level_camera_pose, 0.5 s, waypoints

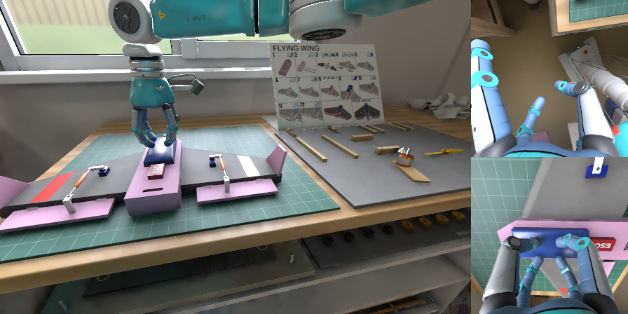R -165 165 402, -2 100 2, -54 0 -84, 33, tips 0 -23 122, 22 0 122, 0 23 122, -23 0 123. L -392 38 22, 0 100 0, 65 0 76, 26, tips 0 20 123, 96 0 108, 0 -19 123, -93 0 111. Base. Head -36 28. Camera 235, 0 46 89, 100 0 0
R459541351498600502446500416033t500500500i500500500m500500500r500500500 L402509255500600500565500576026t500500500i500500500m500500500r500500500 B500500500 E500500

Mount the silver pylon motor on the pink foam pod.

R459541350499600501446500416028t500502500i498500500m500497500r505500499 L401510256500600500565500576026r497500497 E501500
